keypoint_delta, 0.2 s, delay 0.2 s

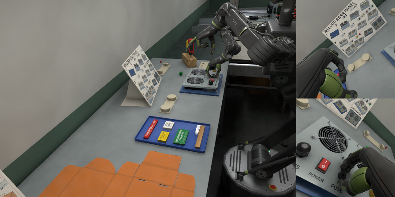R 396 622 1441, -6 100 3, -93 -7 36, 24, tips 15 28 124, 23 66 126, 6 66 125, -10 40 63, -22 39 57. L 264 361 1158, 1 100 0, 93 -1 -36, 61, tips 14 -6 125, 19 -31 88, 4 -132 119, -9 -33 67, -19 -34 62. Base. Camera 690, -3 47 88, 100 7 0

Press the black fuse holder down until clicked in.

R500487501503500499495500502t500499500m500500500r500500502l501500502 L500500500504500498495500502t500500500i500500500r499500500l501500500 B500500500
